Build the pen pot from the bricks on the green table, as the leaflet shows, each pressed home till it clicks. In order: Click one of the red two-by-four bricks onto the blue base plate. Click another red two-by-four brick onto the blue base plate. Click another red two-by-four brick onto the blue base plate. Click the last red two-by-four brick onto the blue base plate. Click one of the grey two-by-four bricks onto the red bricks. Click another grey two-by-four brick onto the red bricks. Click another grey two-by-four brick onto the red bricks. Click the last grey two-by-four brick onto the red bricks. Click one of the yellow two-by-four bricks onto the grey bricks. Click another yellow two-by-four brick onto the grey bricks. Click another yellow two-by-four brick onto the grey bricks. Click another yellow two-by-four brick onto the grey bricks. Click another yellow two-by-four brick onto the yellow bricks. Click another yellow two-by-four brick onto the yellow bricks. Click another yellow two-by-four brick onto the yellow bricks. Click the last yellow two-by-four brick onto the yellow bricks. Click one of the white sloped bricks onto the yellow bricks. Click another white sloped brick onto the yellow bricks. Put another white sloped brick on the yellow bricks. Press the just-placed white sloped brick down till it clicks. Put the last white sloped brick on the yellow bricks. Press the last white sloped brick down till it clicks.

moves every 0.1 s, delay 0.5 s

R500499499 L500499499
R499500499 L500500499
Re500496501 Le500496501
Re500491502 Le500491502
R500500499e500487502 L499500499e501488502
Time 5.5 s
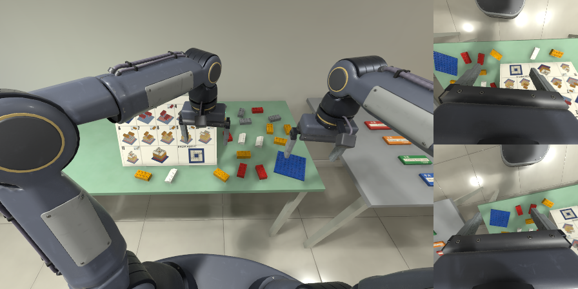C548 R563601328500600500401500512110e579536252 L491606348500600500401500511110e444537287

Re500485503 Le501486503
Re500483503 Le501484503
Re500481504 Le502482504
Re500481504 Le502482505
Re500482505 Le502483505
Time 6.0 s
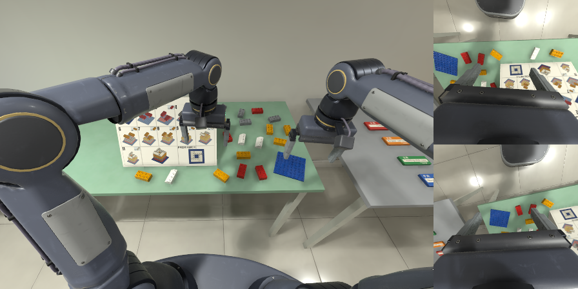C548 R563604328500600500401500512110e579535252 L491608348500600500401500512110e444536287

Re500484505 Le503485504
Re500486504 L500499499e502486504
R500499499e500489503 Le502490503
R500498499e500493502 L499498499
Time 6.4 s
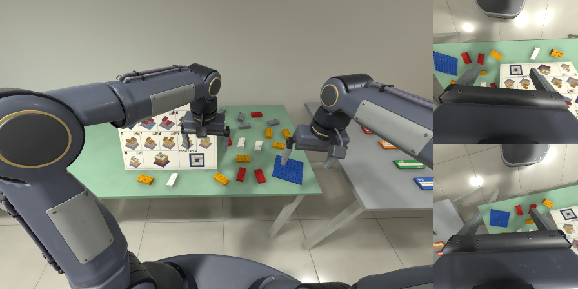C548 R563612328500600500401500512110e579535254 L491616348500600500401500511110e445536289

R499498499e500497501
hold
hold
hold
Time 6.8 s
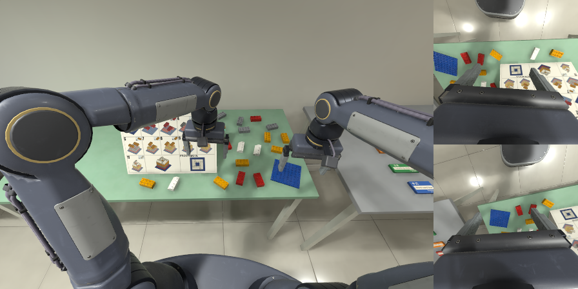C548 R563619328500600500401500512110e579536256 L491623348500600500401500512110e446537290

B506499495
L500499499 B517498486
B529496477
B541494467
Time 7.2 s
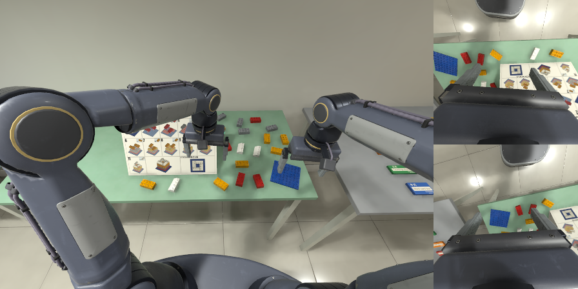C548 R563620328500600500401500512110e579537256 L491624348500600500401500511110e446538291

B550493460
B557492455
B562490450
B561490450
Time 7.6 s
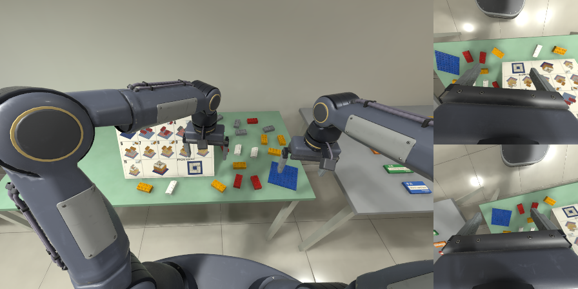C547 R563619329500600500401500512110e580537257 L491624349500600500401500511110e446538292

B559491452
B555491456
B549492460
B540494468
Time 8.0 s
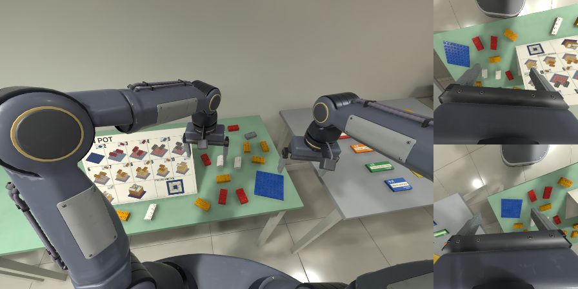C548 R563620329500600500401500512110e580537256 L491624348500600500401500511110e446538291

B528497478
B515499488
hold
hold
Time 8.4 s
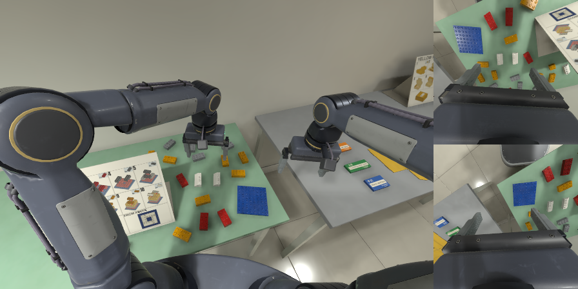C548 R563620328500600500401500512110e579536255 L491624348500600500401500511110e446538290

hold
hold
R500500500 L501507494500497500460
L502515485500494500460
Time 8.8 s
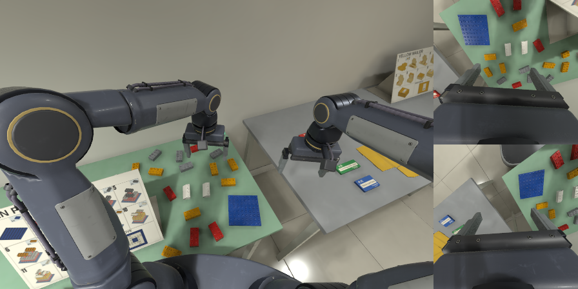C548 R563620328500600500401500512110e579536255 L491624347500600500401500511110e445538289

L504526475500490500460
L505537468500486500500
L506542463500484500472
L507543462500483500500
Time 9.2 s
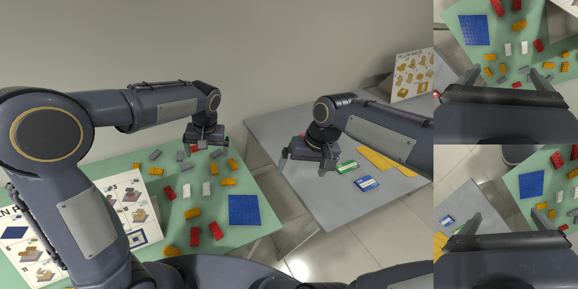C548 R563620328500600500401500512110e579537256 L491626347500600500400500510110e446538290

L507545461500482500500
L506544462500483499500
L506545461500483499500
L506545463500484500500
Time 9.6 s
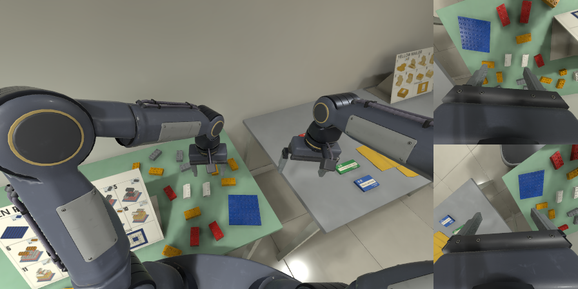C548 R563620328500600500401500512110e579537256 L493640335500600500400500491070e448537289

L505543470500487500500
L504539478500490499500
L502530486500494499500
L500518494500497500500
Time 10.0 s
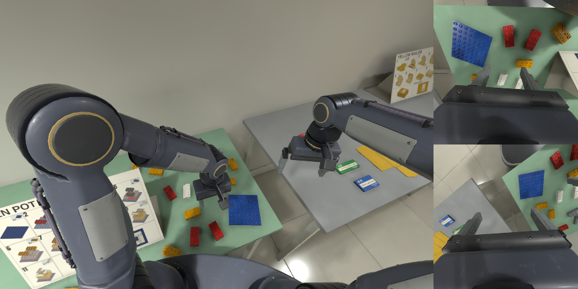C548 R563620328500600500401500512110e579537256 L496661318500600500406500465066e460538291

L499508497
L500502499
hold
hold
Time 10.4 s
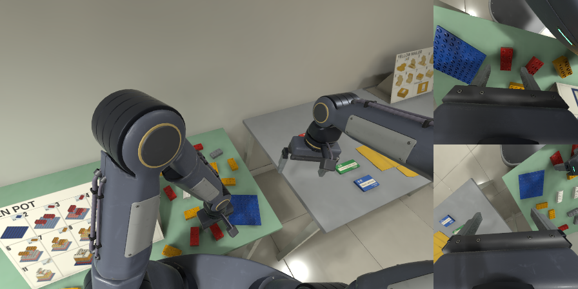C548 R563620328500600500401500512110e579537256 L498677308500600500413500451066e477545295

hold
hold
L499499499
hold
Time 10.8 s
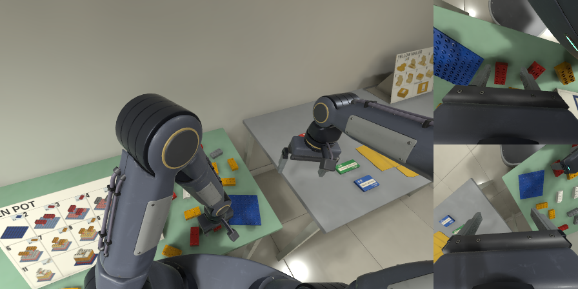C548 R563620328500600500401500512110e579537256 L498680308500600500413500450066e479546296

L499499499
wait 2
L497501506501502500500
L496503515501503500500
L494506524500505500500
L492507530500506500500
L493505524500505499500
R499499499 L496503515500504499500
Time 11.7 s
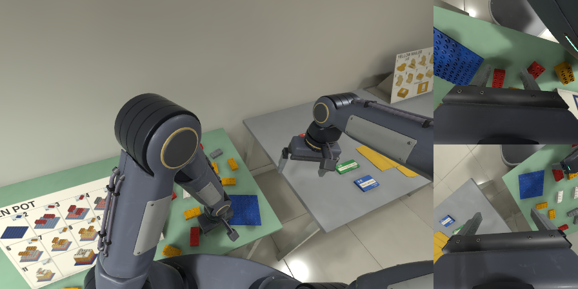C548 R563620328500600500401500512110e579537256 L498680308500600500413500450066e479546297

L498501507
hold
hold
L500509499501500501460
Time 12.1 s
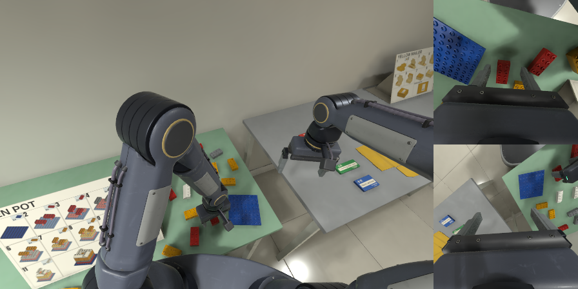C548 R563620328500600500401500512110e579537256 L495682319500600500410500457066e475550305

L500517499501499501460
L500513499500499500460
hold
L499499499500500500460
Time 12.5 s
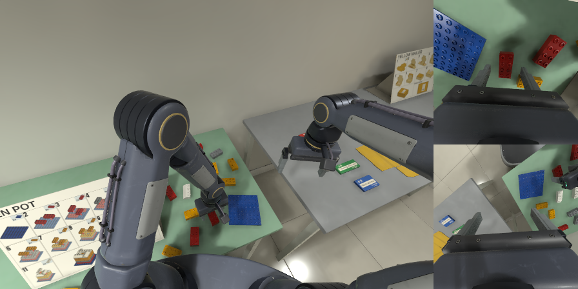C548 R563620328500600500401500512110e579537256 L495683322501600500409500459066e474550306

L500499498500501500460
L500500499500500500465
L500498499
L501489499500499500500
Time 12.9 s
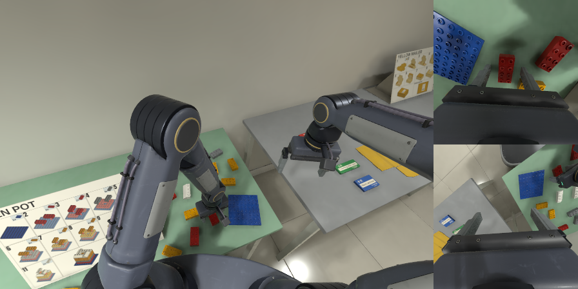C548 R563620328500600500401500512110e579537256 L495688322500600500409500459056e478554308

L504479499500495499500
L514476500500483499500
L524478500500472500500
L530486500500467500500
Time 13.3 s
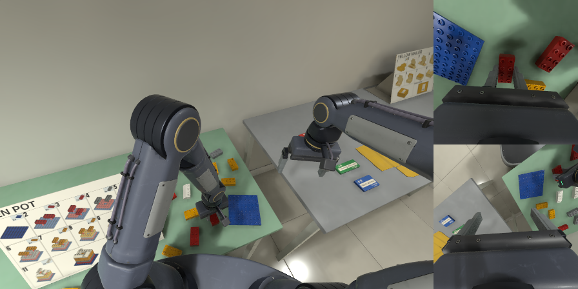C548 R563620328500600500401500512110e579537256 L495688322500600500409500459030e478554308

L531494500500465500500e524502487
L530500500500465500500e527506489
L530503500500465500500e529508488
L528505499500468500500e528510489
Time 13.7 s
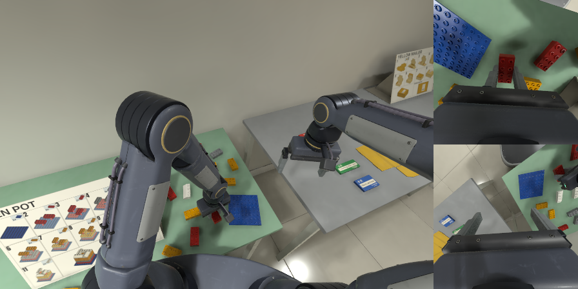C548 R563620328500600500401500512110e579537256 L500679322500600500418500443030e477548301

L525507499501471500500
L518509499501479499500
L511510500500487499500
L504506500
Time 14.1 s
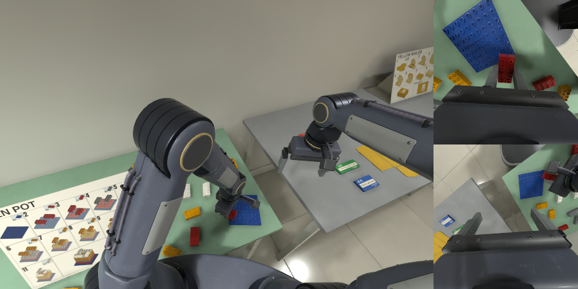C548 R563620328500600500401500512110e579537256 L513677322500600500458500409030e489550295

hold
L499500499501500500500
hold
hold
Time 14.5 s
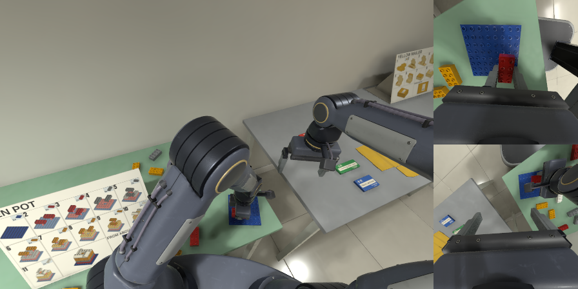C548 R563620328500600500401500512110e579537256 L523681322500600500494500400030e498555292

L498502499
L497505498
L497506498
L499504499
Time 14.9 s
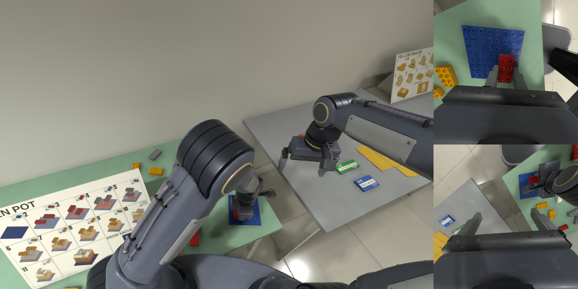C548 R563620328500600500401500512110e579537256 L524682322500600500497500400030e499555292

L499504500500499500500
L499504500
L499506499
L498508498
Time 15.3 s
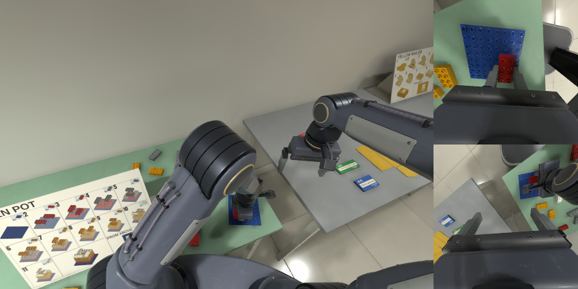C548 R563620328500600500401500512110e579537256 L523684321500600500497500400030e499556293

L498510498
L497512497
L497510497
hold
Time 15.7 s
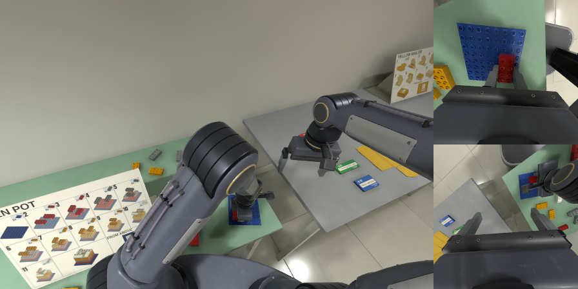C548 R563620328500600500401500512110e579536256 L523685322500600500498500400030e500557293

L498505498
L499501499
L499500499
hold
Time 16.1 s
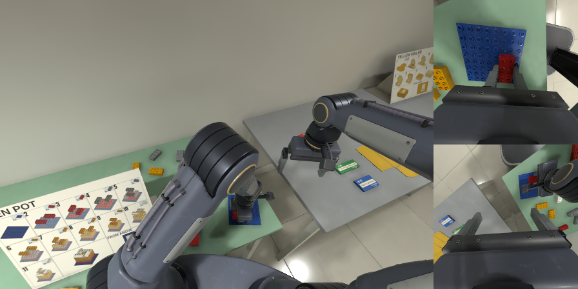C548 R563620329500600500401500512110e579537256 L523686322500600501498501400030e501558294

hold
hold
R501499495500494500460 L499500499499500500536
R504499491500486500460 L499499499
R507499485500476500460
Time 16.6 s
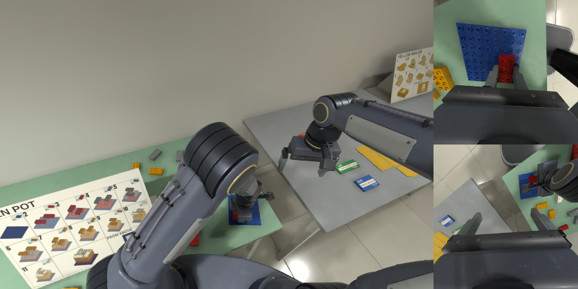C548 R563620328500600500401500512110e579536256 L523686322500600501498501400030e500557293

R509500481500468500500 L499499499
R510500479500466500466 L499497499
R510499481500468499500 L499494499
R507499485500476499500 L499487499
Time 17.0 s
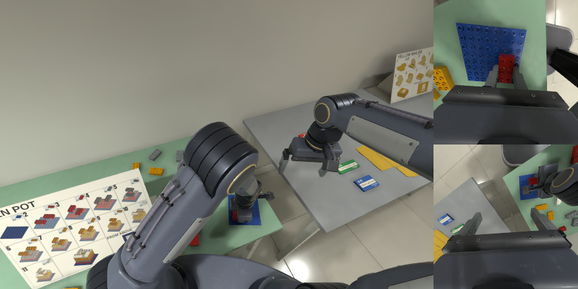C548 R564620327500600500400500502110e579536254 L523686321500600500498500400030e500558294

R504499490500486500500 L498480499500503500500
R501499495500493500500 L495479498501515500500
L491484496501526500500
L488490495500532500500
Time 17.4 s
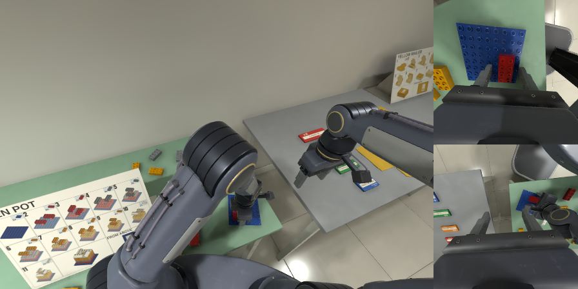C548 R568620319500600500411500455066e579536245 L523685321500600500498500400066e500557293

L487495495500534500500
L487498494500535500500
L488498494500534500500
L488499494500533500500e482497512
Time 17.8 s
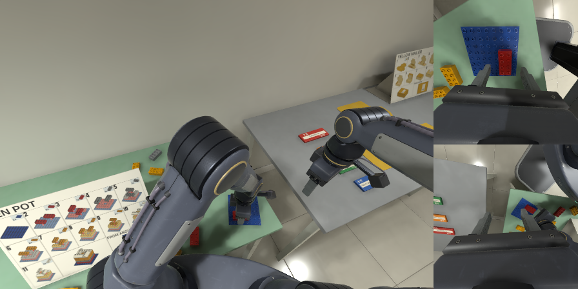C548 R569620316500600500418500443066e579536243 L521677321500600501477501403066e494551291

L488499494500534500500
L488499495500534500500
L488499494500534501500
L488500494500533501500
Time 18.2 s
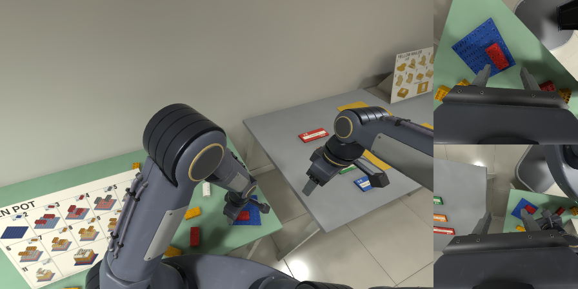C548 R569620316500600500417500444066e579536243 L516676319500600500432501427066e486548295

L488500494500533500500
L487499495499534500500
L488499495500534500500
L487500494500535500500
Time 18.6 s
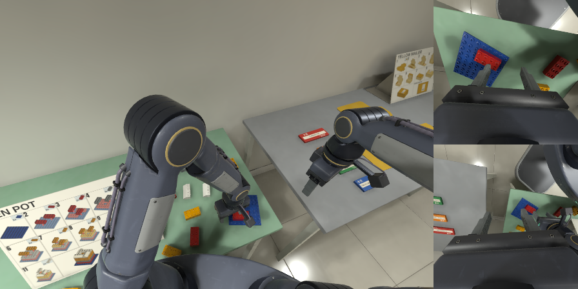C548 R569620316500600500417500444066e580536243 L511676316500600500404500470066e479547299

L488500494500534500500
L488499494500534500500
L488499494500533500500
L487499494500534500500
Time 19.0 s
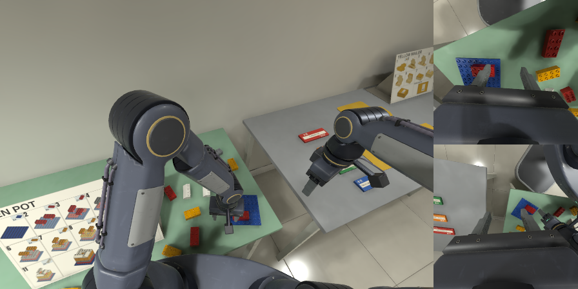C548 R569620316500600500417500444066e580536243 L506676314500600500402500521066e473547302

L488499495500534500500
L488500495500534500500
L488500494500534501500
L488499494500533500500
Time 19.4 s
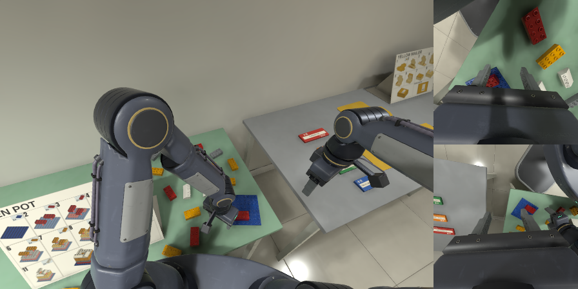C548 R569620316500600500417500444066e580536243 L501676312500600500426500567066e466547305

L488499494500533500500
L488500494500534500500
L489500494500534500500e483504505
L488499495500534500500e482504505
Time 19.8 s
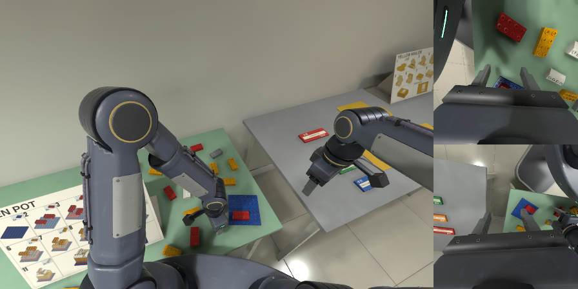C548 R569620316500600500417500444066e580536243 L496675310500600500469500595066e459548307

L488499495500534500500e484503503
L488499495500533500500e486502502
L488500494500534500500e486502502
L488500494500534500500e486502501
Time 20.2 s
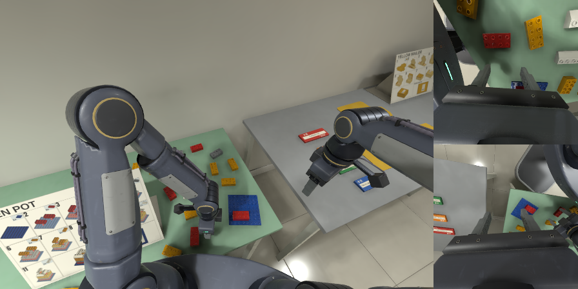C548 R569620316500600500417500444066e580536243 L491675308500600500520500598066e452548309

L488501494500534500500e487503501
L489502494500534500500e489503502
L489504494500534500500e490504504
L489507495500531500500
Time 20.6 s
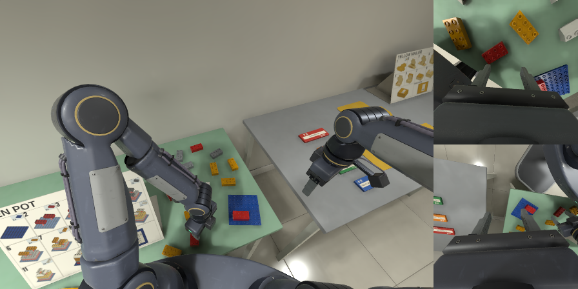C548 R569620316500600500417500444066e580536243 L486675306500600500565500576066e446550310

L490511495500528500500
L493514496500519500500
L496514498500510500500
L499508499500504500500
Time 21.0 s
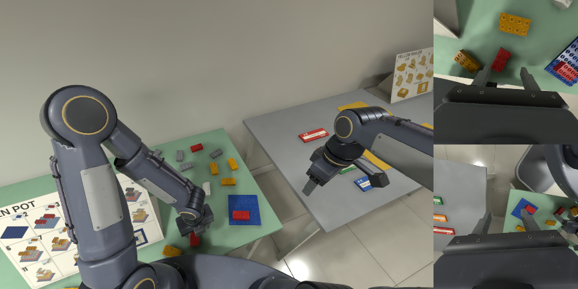C548 R569619316500600500417500444066e580536243 L481676304500600500594500533066e441551311

L500502499
hold
hold
hold
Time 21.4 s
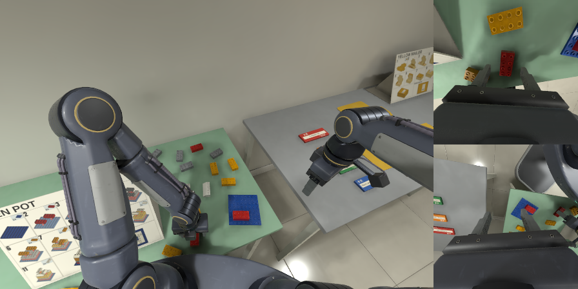C548 R569619316500600500417500444066e580536243 L478682303500600499600500504066e442555316

hold
hold
R500499498
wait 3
L501510500501499500460
L502518501501499500460
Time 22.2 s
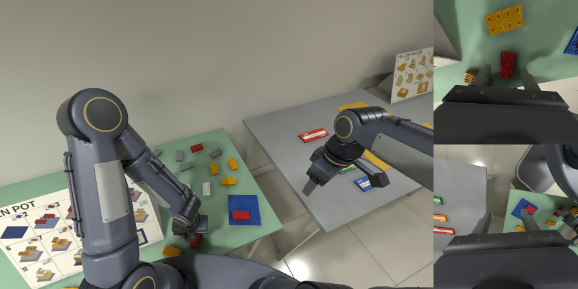C548 R569619316500600500417500444066e580536242 L478682303500600500600500503066e442556317

L501513501500499500460
hold
L499500499500500500460
L499500499500500500460
L500500499500500500467
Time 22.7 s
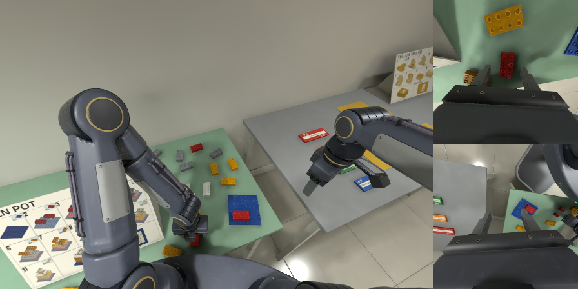C548 R570619316500600500417500444066e580536243 L478685303500600500600500503066e446559320

L500498499
L501490500500499500500
L503480502500496500500
L515475510501487500500
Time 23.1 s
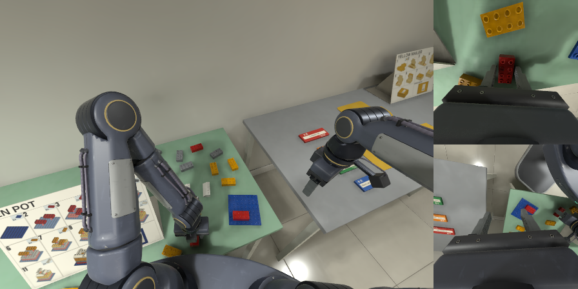C548 R570619316500600500417500444066e580536242 L479688303500600500600500504031e446560322

L529475519500476500500
L538482523500470499500
L540491525500468499500
L540496525500467500500
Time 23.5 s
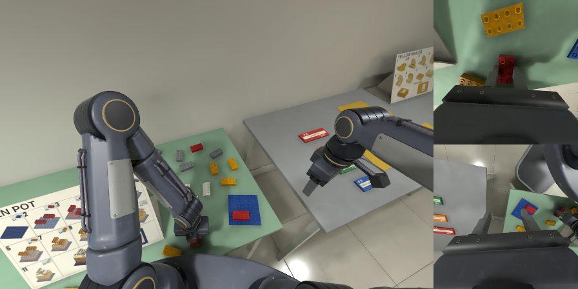C548 R570619316500600500417500444066e580536242 L479685303500600500600500505030e444556317

L541497526500466500500
L540498526500468500500
L540499526500467499500
L539499525501467499500
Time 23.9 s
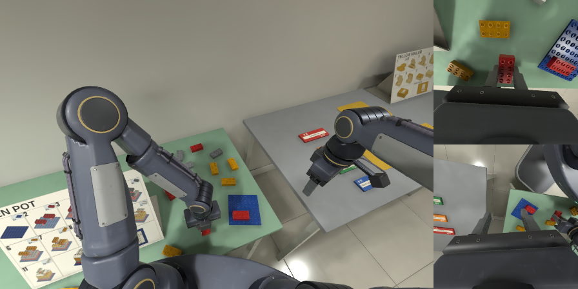C548 R570619316500600500417500444066e580536243 L492676312500600500591500541030e448554315

L540499525501467500500
L537501524501470500500
L532505521500473500500
L522508515500481499500
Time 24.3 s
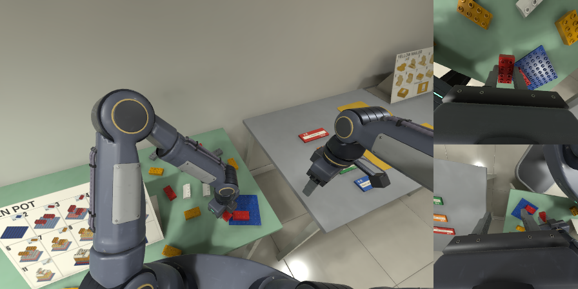C548 R569619316500600500417500444066e580536242 L510675323500600499560501580030e460558319

L512509508501490499500
L504506503501496499500
hold
hold
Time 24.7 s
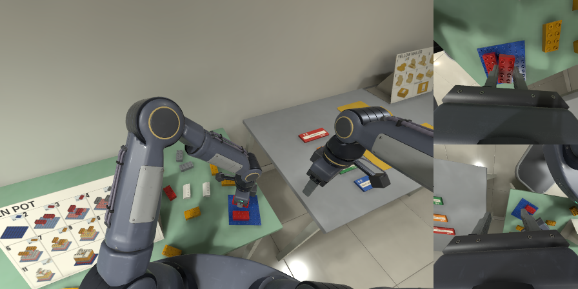C548 R569619316500600500417500444066e579536242 L526675334500600500517500599030e473564320

L499499499
L499500499
L499505499
L499511500500499501500
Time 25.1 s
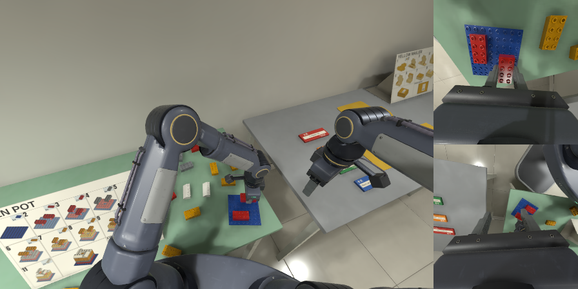C548 R569619316500600500417500444066e579536242 L532679337500600500502500600030e477566321

L499511500
L499508499
L499505499
L499505499
L499504500
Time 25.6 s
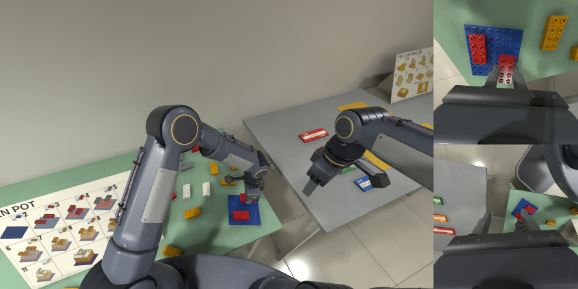C548 R569619316500600500417500444066e579536242 L532680337500600500502500600030e478568322

L499505500
L499506499
L498509498
L498512497
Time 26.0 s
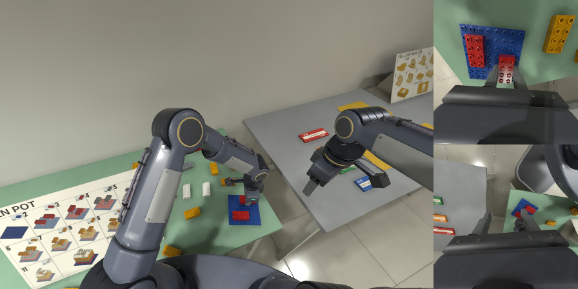C548 R569619316500600500417500444066e579536242 L531684337499600500502500600030e479569322

L497513497
hold
L497511497
L498506498
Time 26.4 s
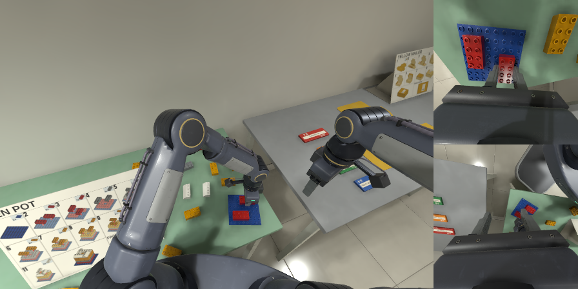C548 R569619316500600500417500444066e580536243 L532685338500600500502500600030e480570323

L499502499
L499500499
hold
hold
L499500499500500500536
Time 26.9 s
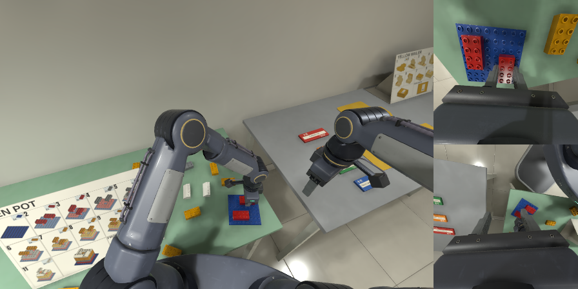C548 R570620316500600500417500444066e580536243 L532686338500600501502499600030e480570323

hold
L499499499
hold
L499497499
L499494499
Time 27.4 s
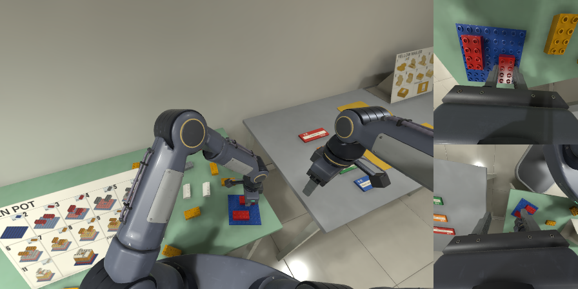C548 R569619316500600500417500444066e579536242 L531686337500600501502499600030e480570323

L499486499
L497478503500499500500
L484477519500496500500
L469482537500494500500e467497509
